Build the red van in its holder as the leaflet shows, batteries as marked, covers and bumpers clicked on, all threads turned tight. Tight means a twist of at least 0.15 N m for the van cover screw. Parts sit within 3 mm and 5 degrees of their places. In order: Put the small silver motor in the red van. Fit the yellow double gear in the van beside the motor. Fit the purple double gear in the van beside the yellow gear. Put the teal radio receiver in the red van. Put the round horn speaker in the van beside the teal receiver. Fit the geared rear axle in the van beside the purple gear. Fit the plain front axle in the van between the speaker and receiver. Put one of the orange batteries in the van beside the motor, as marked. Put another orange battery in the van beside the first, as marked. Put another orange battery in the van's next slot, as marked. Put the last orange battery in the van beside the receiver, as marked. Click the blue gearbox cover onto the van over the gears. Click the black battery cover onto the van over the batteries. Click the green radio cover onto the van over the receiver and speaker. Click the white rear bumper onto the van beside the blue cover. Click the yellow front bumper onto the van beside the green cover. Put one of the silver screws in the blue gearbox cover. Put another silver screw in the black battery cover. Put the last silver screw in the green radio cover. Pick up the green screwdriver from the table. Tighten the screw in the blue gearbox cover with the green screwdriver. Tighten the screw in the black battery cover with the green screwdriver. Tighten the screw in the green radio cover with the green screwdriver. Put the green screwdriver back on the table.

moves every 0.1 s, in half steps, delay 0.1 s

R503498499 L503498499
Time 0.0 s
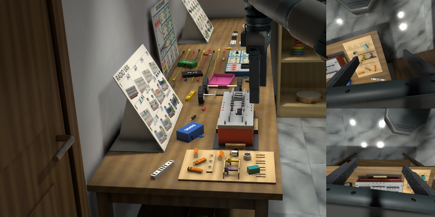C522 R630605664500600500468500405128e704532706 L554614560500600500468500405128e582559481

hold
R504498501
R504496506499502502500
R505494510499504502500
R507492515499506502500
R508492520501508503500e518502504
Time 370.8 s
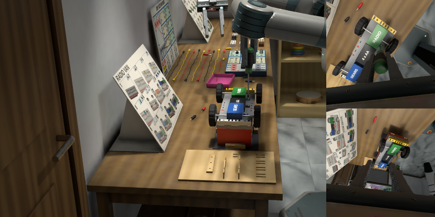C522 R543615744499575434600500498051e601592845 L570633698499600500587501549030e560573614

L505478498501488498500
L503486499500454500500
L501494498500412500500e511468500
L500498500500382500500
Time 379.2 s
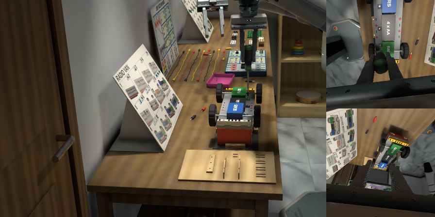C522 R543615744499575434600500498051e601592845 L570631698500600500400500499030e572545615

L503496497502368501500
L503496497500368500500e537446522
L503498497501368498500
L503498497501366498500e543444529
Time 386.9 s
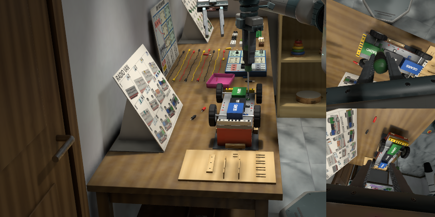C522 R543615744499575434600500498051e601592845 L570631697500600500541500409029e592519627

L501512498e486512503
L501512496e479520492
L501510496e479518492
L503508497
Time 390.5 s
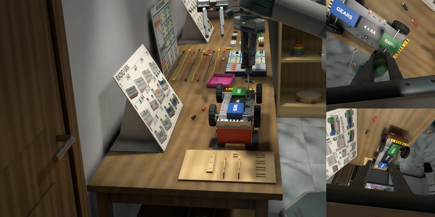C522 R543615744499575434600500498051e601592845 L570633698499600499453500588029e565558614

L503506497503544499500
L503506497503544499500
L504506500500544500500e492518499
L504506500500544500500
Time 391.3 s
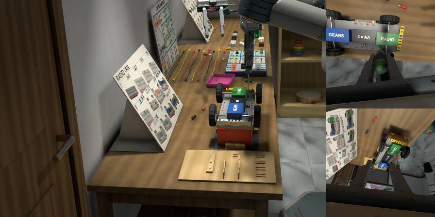C522 R543615744499575434600500498051e601592845 L570633698499600500501500600029e563562614

L505506498501544498500e492518497
L505506498501544498500
L505506498501544498500
L505506498501544498500
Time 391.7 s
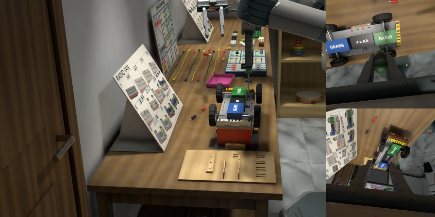C522 R543615744499575434600500498051e601592845 L570633698499600500526500597029e562564613

L503506497501544498500
L503506497501544498500
L503506497501544498500
L505506498501544498500
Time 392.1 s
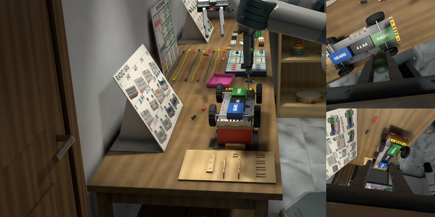C522 R543615744499575434600500498051e601592845 L570633698499600500547500588029e562567613

L505506498501544498500e496518500
L505506498499544497500
L505506498499544497500
L505506498499544497500
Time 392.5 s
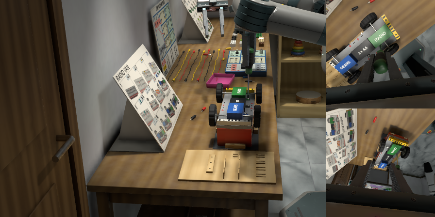C522 R543615744499575434600500498051e601592845 L570633698499600500569501572029e561569613

L505506498499546497500
L503506497501542498500
L503506497501530498500
hold
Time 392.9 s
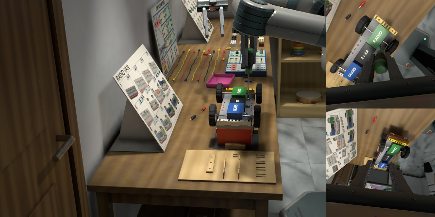C522 R543615744499575434600500498051e601592845 L570634698499600500585501553029e560572614

hold
hold
L505496498499496497500
L505486498499492497500
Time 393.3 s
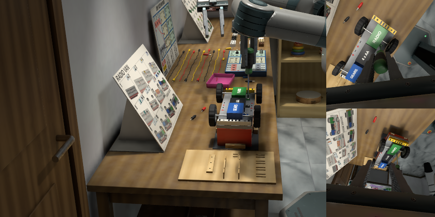C522 R543615744499575434600500498051e601592845 L570634698499600501587501550029e560572613

L505482498501492498500
L505478498501488498500
L503486499500454500500e507476498
L501492498500414500500e513462500
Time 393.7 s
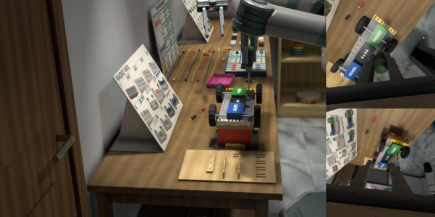C522 R543615744499575434600500498051e601592845 L571631698500600501583500555029e560571613

L500498500500382500500e515456499
L500498500500370500500
L500498500500368500500
L501498498500368500500e517458500
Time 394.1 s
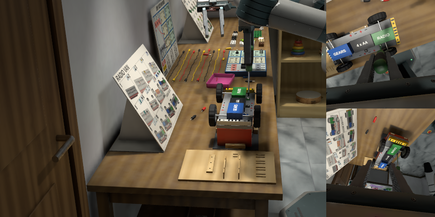C522 R543615744499575434600500498051e601592845 L570631698500600500530500595029e563564613

L501498498500368500500
L501498498502366501500
L503498499502366501500e523454502
L501496496500366500500
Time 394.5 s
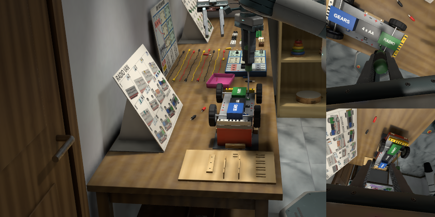C522 R543615744499575434600500498051e601592845 L570631698500600500453500588029e566557613

L501496496500368500500e525448507
L501496496500368500500
L501498496500368500500e526450510
L501498496500366500500
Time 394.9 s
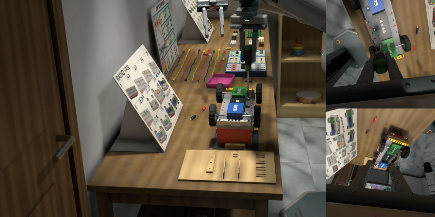C522 R543615744499575434600500498051e601592845 L570631698499600500404499529029e570548614

L501498496500366500500e533446514
L501498496502366501500
L501498496502368501500e537446520
L503498497502368501500
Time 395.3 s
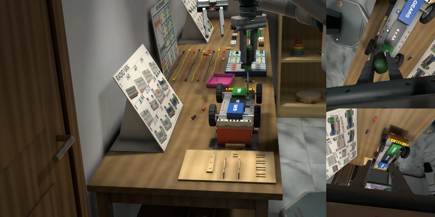C522 R543615744499575434600500498051e601592845 L570631697499600500413499451029e576538616

L503496497500368500500e541444528
L503498497501366498500
L503498499503366499500e546444536
L503498499502366501500
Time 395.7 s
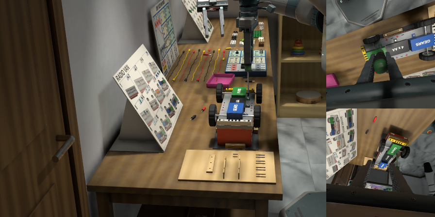C522 R543615744499575434600500498051e601592845 L570631697500600500474500403029e583529621

L503496497500368500500e553442547
L503498497500374500500
L503504497500412500500
L503510499502454501500e503496514
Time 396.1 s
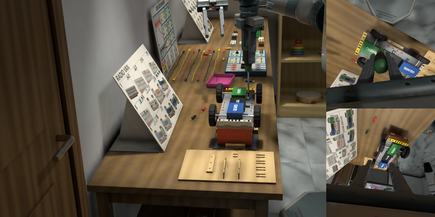C522 R543615744499575434600500498051e601592845 L570631697500600500549500413029e592519628

L501512496e484514498
L501512496e477520492
L501510496500500500500e481518495
L503508497
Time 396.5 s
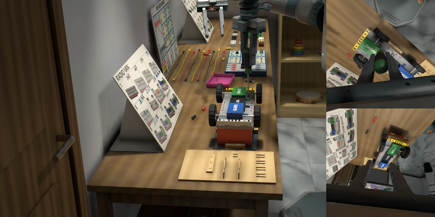C522 R543615744499575434600500498051e601592845 L570633697500600501559501419029e592518629

hold
hold
L503504497
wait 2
L503506497498514499500
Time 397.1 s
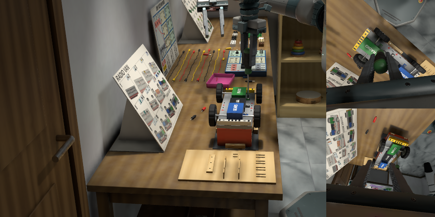C522 R543615744499575434600500498051e601592845 L570634697499600501559501419029e592519628

L503506497498530499500
L503508497498540499500
L501508496498544499500
L501508496498544499500
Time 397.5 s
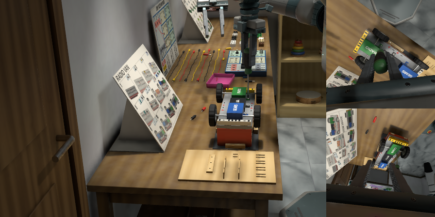C522 R543615744499575434600500498051e601592845 L570634698499600501548501412029e590521627

L501508496498546499500
L502506494500546500500e476524489
L502506494500546500500
L501506496500546500500
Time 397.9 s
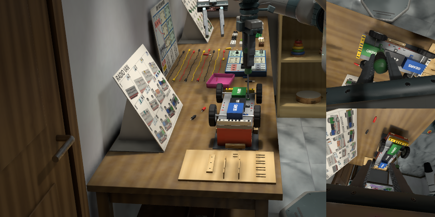C522 R543615744499575434600500498051e601592845 L570634698499600501524501403029e586525624

L501506496498546499500
L501506496498546499500
L501506496498546499500
L501506496498544499500e482522496
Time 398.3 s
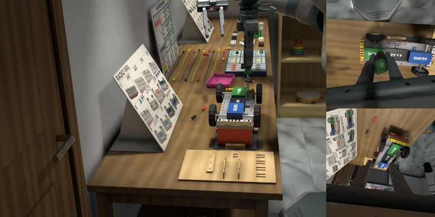C522 R543615744499575434600500498051e601592845 L570634697500600501498501400029e583528622

L501506496499544502500
L501506496499546502500
L501506496499546502500
L501506496498546499500
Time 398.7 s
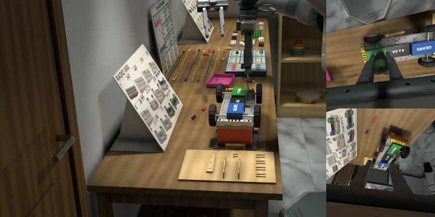C522 R543615744499575434600500498051e601592845 L570634697500600501473501404029e581531620

L501506498498546499500
L501506498498546499500
L501506496499546502500e484520496
L501506496499546502500
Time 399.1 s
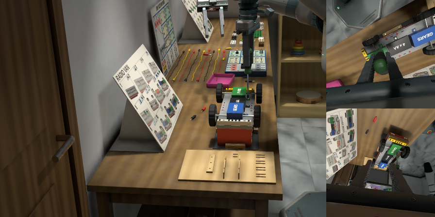C522 R543615744499575434600500498051e601592845 L570634698500600500448500414029e578535618

L501506496499546502500
L501506498500546500500
L501506498500544500500
L501506498500544500500
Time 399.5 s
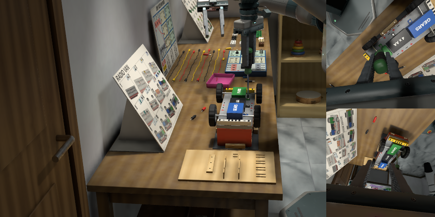C522 R543615744499575434600500498051e601592845 L570634698500600500428500431029e576538617

L501506498499544502500e486520497
L501506498499546502500
L501506498500546500500
L501506498500546500500
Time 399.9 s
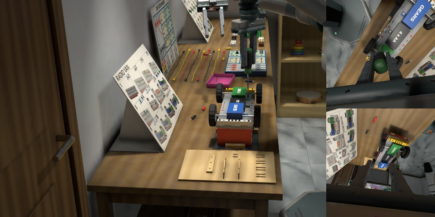C522 R543615744499575434600500498051e601592845 L570634698500600500413500451029e574541616

L501506498500546500500e488520498
L503506499499546502500
L503506499499546502500
L503506499499546502500
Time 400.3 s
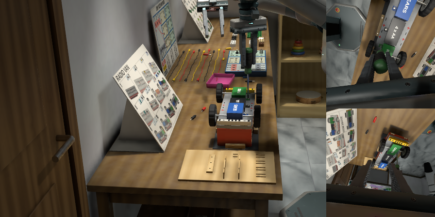C522 R543615744499575434600500498051e601592845 L570634698500600500403500476029e572544616

L501506498500546500500
L501506498500546500500
L501506498500546500500
L501506498502544501500e489520496
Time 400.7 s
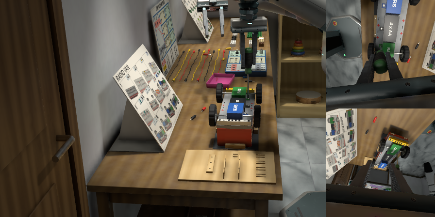C522 R543615744499575434600500498051e601592845 L570634698500600500400500498029e571547615

L501506498502544501500
L503506499502546501500
L503506499500546500500
L503506499500546500500
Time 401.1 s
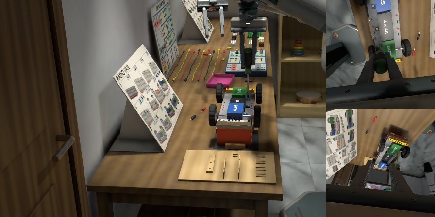C522 R543615744499575434600500498051e601592845 L570634698500600500404500527029e569549614

L503506499500546500500
L503506499502546501500
L503506499502544501500e491520497
L501506498502536501500
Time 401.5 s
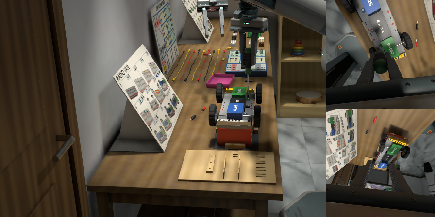C522 R543615744499575434600500498051e601592845 L570634698500600500413500548029e567553614

L503506499500526500500
L503506499500520500500
L503506499500516500500
L503506499503516499500
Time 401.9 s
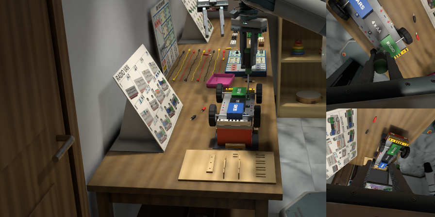C522 R543615744499575434600500498051e601592845 L570634698499600500424500565029e567554614

L501506498503518499500
L503506499503526499500
L503506499500536500500
L503506499500542500500
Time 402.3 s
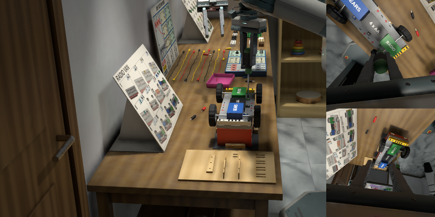C522 R543615744499575434600500498051e601592845 L570634698500600500431500573029e566555614

L503506499500544500500e491520495
L503506499503544499500
L503506497503546499500
L503506499501546498500
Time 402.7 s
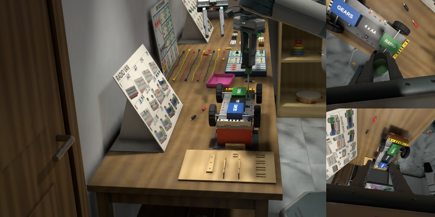C522 R543615744499575434600500498051e601592845 L570634698499600499448500586029e565558614

L503506499500546500500
L504506500500546500500e492520499
L503506497500546500500
L503506497503546499500
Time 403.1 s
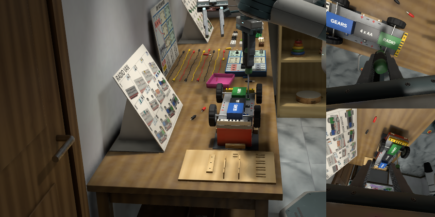C522 R543615744499575434600500498051e601592845 L570634698499600499475500597029e564560614

L503506497501546498500
L503506499501546498500
L504506500501546498500e492520499
L504506500501544498500
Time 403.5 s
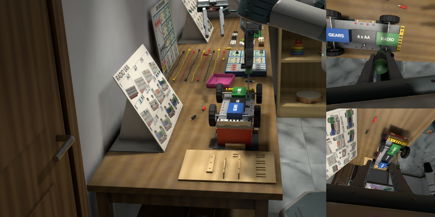C522 R543615744499575434600500498051e601592845 L570634698499600500502500600029e563563613

L505506498500544500500
L503506497501536498500
L503506497501528498500
L503506497501520498500
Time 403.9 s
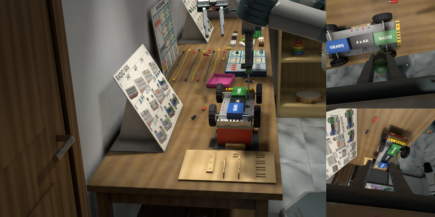C522 R543615744499575434600500498051e601592845 L570634698499600500526501597029e562565614

L505506498501516498500
L505506498501516498500
L503506499501518498500
L503506499501526498500
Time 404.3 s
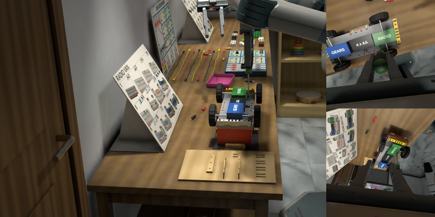C522 R543615744499575434600500498051e601592845 L570634698499600500535500594029e562566613

L503506497501534498500
L505506498501542498500e496514500
L505506498501546498500
L505506498500546500500
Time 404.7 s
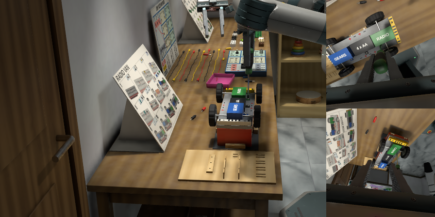C522 R543615744499575434600500498051e601592845 L570634698499600500551500586029e561568613

L505506498501546498500
L503506497501546498500
L503506497499544497500
L503506497499532497500
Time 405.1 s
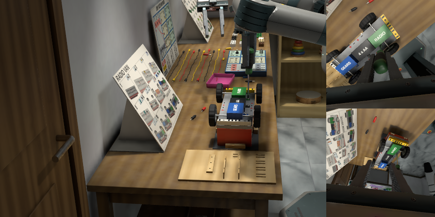C522 R543615744499575434600500498051e601592845 L570634698499600500572501570029e561569613

L503498499500500500500
hold
hold
hold
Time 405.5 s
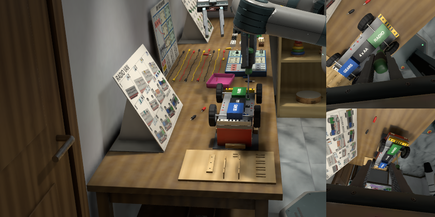C522 R543615744499575434600500498051e601592845 L570634698499600500575501566030e561570614

hold
L503498499502494501500
L501494498502490501500
L501476498502488501500
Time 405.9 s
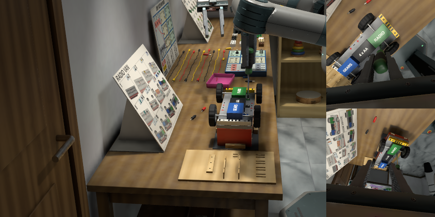C522 R543615744499575434600500498051e601592845 L570634698499600500573501569030e561570614

L499454497499482502500
L490448498493456506500e515446516
L484452498488428508500e519434530
L479466499484408509500e518434543
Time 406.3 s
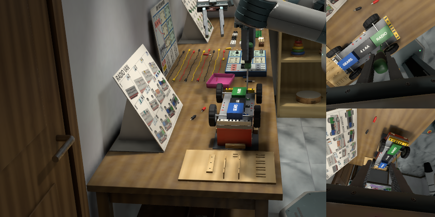C522 R543615744499575434600500498051e601592845 L570628698498600499564502577030e562565614

L479476499481400506500e516442549
L479482499480398503500e513452552
L480486497480398501500e511460551
L482488497479398499500e508470548
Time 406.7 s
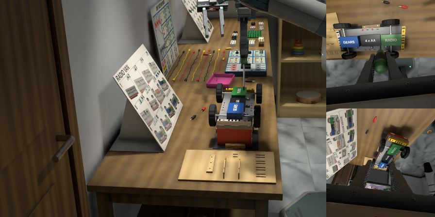C522 R543615744499575434600500498051e601592845 L565623698500599485505515599030e565555622

L484488498480398497500e506478543
L487490501481396493500e501490537
L486492503483396489500e500496528
L487494506486396486500e497502518
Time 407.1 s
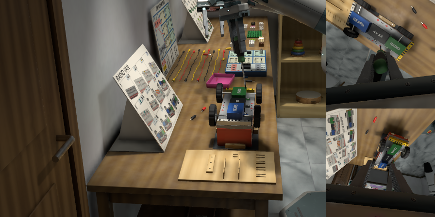C522 R543615744499575434600500498051e601592845 L562621698515596478448527581030e567550629

L486494508488398485500e495506509
L488494510491398484500e493510495
L487494512492398480500e494514483
L486494516497396480500e495516468
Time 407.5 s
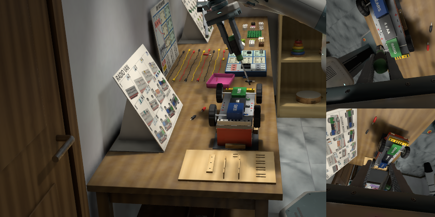C522 R543615744499575434600500498051e601592845 L560621700536592486414538534030e566550630

L482494519499396478500e491530450
L480494520503398480500e485558426
L478496520506398479500e483576408
L474496518510398480500e493572397
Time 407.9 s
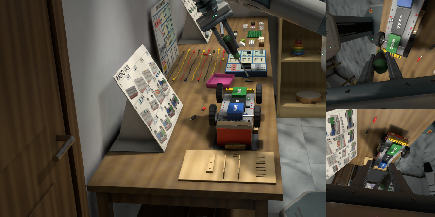C522 R543615744499575434600500498051e601592845 L556620704547587513415549480030e565554622

L472496519513396481500e505560393
L470494519515396482500e520546390
R504498495 L467494520518396485500e531526392
R503498475 L463494518519398488500e543500401
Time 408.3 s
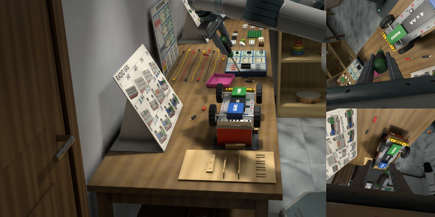C522 R543615744499575434600500498051e601592845 L551620707538580546448560439030e565564604

R502498449 L462494516520402492500e550476418
R501498422 L466494511519414494500e550460440
R501496404 L475494505516432497500
R502496407 L487496501511458500500
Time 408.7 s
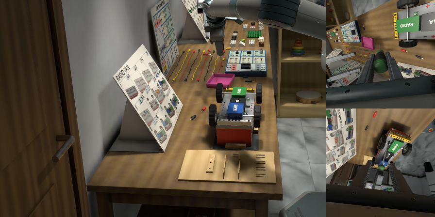C522 R543615735499575434600500499051e597591842 L544620710509572568490569428030e573562589

R503496424 L496496500
R502498454
hold
L503498499500500500500
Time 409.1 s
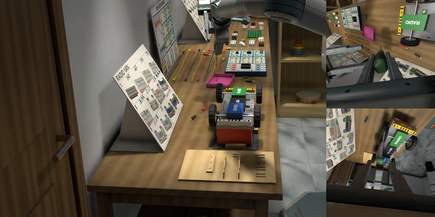C522 R543615723499576435600500499051e589590835 L543619711500570571499571430030e577557586

L503498499
R503498499
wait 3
R501498496
hold
hold
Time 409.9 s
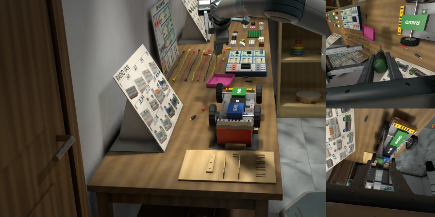C522 R543615723499575434600500498051e589590834 L543619711500570571499571430030e577557586

hold
hold
R503508486498502499500
R502520471499502497500
R503534458499502497500e478510479
